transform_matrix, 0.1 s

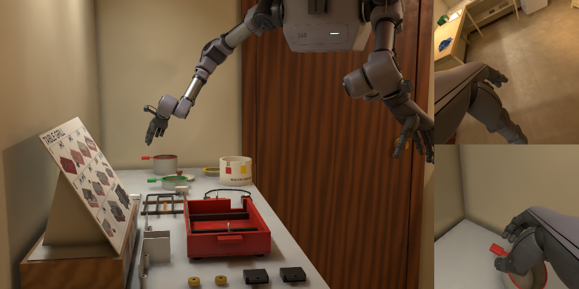R 105 -782 1016, 20 -29 -94, -75 -66 4, 39, tips 15 20 124, 23 74 125, 5 74 125, -11 40 66, -27 37 59. L 562 422 1120, 24 2 -97, 72 -67 17, 96, tips 15 12 123, 26 -105 124, 5 -106 125, -16 -106 122, -40 -102 103. Base. Camera 1795 610 1334, -84 -52 -15, -52 85 -1
right matrix: 0.628 -0.751 0.203 0.105 -0.696 -0.659 -0.286 -0.782 0.349 0.039 -0.936 1.016; gripper: 0.039; thumb: 0.015 0.020 0.124; index: 0.023 0.074 0.125; middle: 0.005 0.074 0.125; ring: -0.011 0.040 0.066; little: -0.027 0.037 0.059
left matrix: 0.645 0.724 0.245 0.562 0.744 -0.668 0.015 0.422 0.175 0.172 -0.969 1.120; gripper: 0.096; thumb: 0.015 0.012 0.123; index: 0.026 -0.105 0.124; middle: 0.005 -0.106 0.125; ring: -0.016 -0.106 0.122; little: -0.040 -0.102 0.103
base: 0.000 0.000 0.000

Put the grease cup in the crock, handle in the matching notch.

right matrix: 0.556 -0.807 0.200 0.086 -0.756 -0.591 -0.281 -0.808 0.345 0.005 -0.939 1.000; gripper: 0.040; thumb: 0.015 0.019 0.124; little: -0.027 0.037 0.060
left matrix: 0.645 0.724 0.245 0.562 0.744 -0.668 0.016 0.423 0.175 0.172 -0.969 1.120
